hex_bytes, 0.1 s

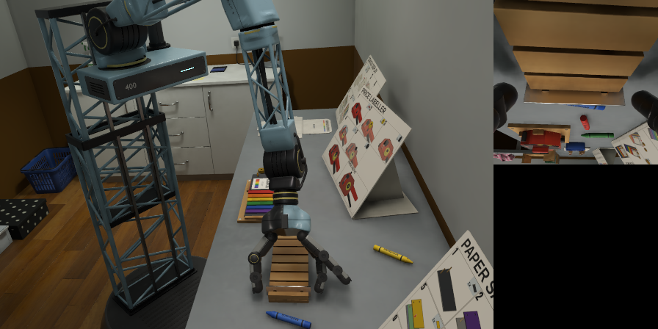R 33 666 725, -6 80 -60, 99 -2 -11, 114, tips 0 -70 176, 30 125 157, 0 67 178, -30 124 157. Camera 704, -4 44 90, 100 9 0

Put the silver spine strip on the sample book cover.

80080080080080080045F8008008008007EC8108007D18068007EE80C
